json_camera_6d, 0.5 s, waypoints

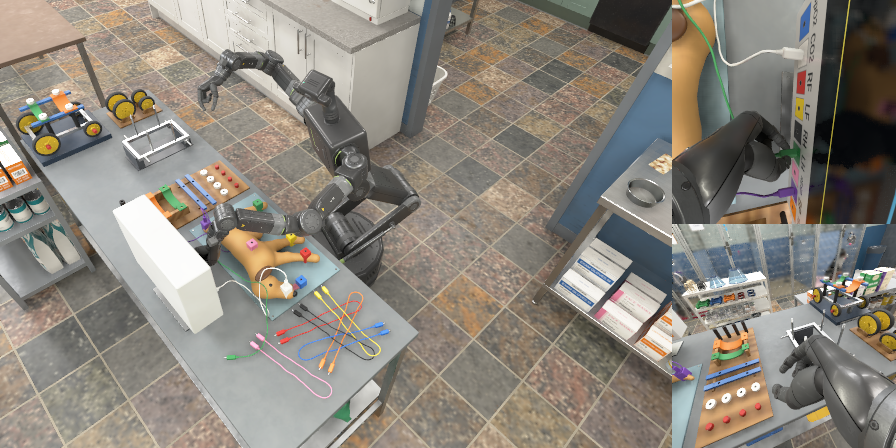R -539 -491 1949, 4 99 14, -99 5 -11, 9, tips 14 29 124, 15 64 126, 6 43 74, -10 40 66, -21 39 60. L -499 126 1582, -92 29 25, -38 -79 -48, 0, tips 11 -39 123, 16 -59 126, 6 -45 63, -10 -43 56, -22 -42 51. Base. Camera 1446, 5 -65 -76
{"right": {"position": [-0.539, -0.491, 1.949], "rotation": [0.113, 0.136, -0.984, -0.993, 0.052, -0.107], "gripper": 0.009, "thumb": [0.014, 0.029, 0.124], "index": [0.015, 0.064, 0.126], "middle": [0.006, 0.043, 0.074], "ring": [-0.010, 0.040, 0.066], "little": [-0.021, 0.039, 0.060]}, "left": {"position": [-0.499, 0.126, 1.582], "rotation": [-0.059, 0.535, -0.843, -0.381, -0.792, -0.477], "gripper": 0.000, "thumb": [0.011, -0.039, 0.123], "index": [0.016, -0.059, 0.126], "middle": [0.006, -0.045, 0.063], "ring": [-0.010, -0.043, 0.056], "little": [-0.022, -0.042, 0.051]}, "base": [0.000, 0.000, 0.000]}

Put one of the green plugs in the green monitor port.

{"right": {"position": [-0.540, -0.490, 1.949], "rotation": [0.113, 0.136, -0.984, -0.993, 0.053, -0.106], "gripper": 0.009, "thumb": [0.015, 0.030, 0.124], "index": [0.014, 0.064, 0.125], "middle": [0.006, 0.044, 0.074], "ring": [-0.010, 0.040, 0.065], "little": [-0.021, 0.039, 0.059]}, "left": {"position": [-0.499, 0.126, 1.582], "rotation": [-0.060, 0.531, -0.845, -0.370, -0.798, -0.475], "gripper": 0.000, "thumb": [0.018, -0.063, 0.111], "index": [0.021, -0.029, 0.112], "middle": [0.006, -0.044, 0.063], "ring": [-0.010, -0.043, 0.056], "little": [-0.021, -0.041, 0.051]}, "base": [0.000, 0.000, 0.000]}
